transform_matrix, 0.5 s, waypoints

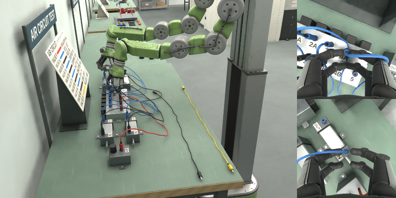R 684 -269 78, 28 34 -90, 81 -58 4, 16, tips 18 -16 131, 18 16 131, -18 16 131, -18 -16 130. L 645 5 60, 31 12 -94, 35 -94 0, 8, tips 18 11 130, 18 -12 130, -18 -5 130, -18 5 130. Base. Camera 611 1466 709, -10 -89 -44, -99 13 -4
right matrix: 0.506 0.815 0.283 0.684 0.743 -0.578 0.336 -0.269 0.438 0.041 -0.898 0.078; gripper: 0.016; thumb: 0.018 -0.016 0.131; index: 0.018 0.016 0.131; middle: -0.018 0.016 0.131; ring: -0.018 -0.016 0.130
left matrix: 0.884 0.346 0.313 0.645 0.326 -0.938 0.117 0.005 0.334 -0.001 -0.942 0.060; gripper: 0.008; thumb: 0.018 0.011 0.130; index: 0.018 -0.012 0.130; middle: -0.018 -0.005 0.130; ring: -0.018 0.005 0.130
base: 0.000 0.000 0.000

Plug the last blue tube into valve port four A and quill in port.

right matrix: 0.506 0.815 0.282 0.684 0.743 -0.578 0.336 -0.269 0.437 0.039 -0.898 0.078; thumb: 0.018 -0.016 0.130; index: 0.018 0.017 0.131; ring: -0.018 -0.016 0.131
left matrix: 0.934 0.338 0.114 0.632 0.335 -0.941 0.046 0.001 0.123 -0.005 -0.992 0.057; gripper: 0.019; thumb: 0.018 0.018 0.131; index: 0.018 -0.017 0.131; middle: -0.018 -0.016 0.130; ring: -0.018 0.016 0.131
